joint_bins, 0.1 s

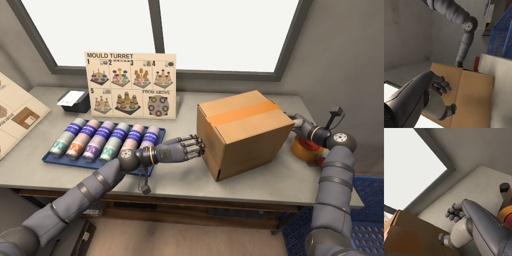R joints 27 12 22 75 60 -66 28, 669 -289 900, 31 91 -27, 90 -37 -21, 42, tips 15 18 124, 21 76 126, 4 75 126, -12 76 122, -27 78 109. L joints 21 34 -41 97 134 -37 -136, 510 12 892, 61 -69 -39, 37 69 -63, 33, tips 15 -22 124, 21 -69 125, 4 -71 125, -12 -70 121, -28 -70 109. Torso joints 678. Base. Head 4 46. Camera 131 5 1391, 70 4 -72, 6 -100 0

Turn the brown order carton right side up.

128 128 128 128 128 128 128 112 128 128 128 128 128 128 128 128 128 128 128 128 128 128 128 128 128 128 128 128 128 128 69 128 127 128 128 129 128 128 129 128 128 129 128 128 129 128 128 128 128 128 128 128
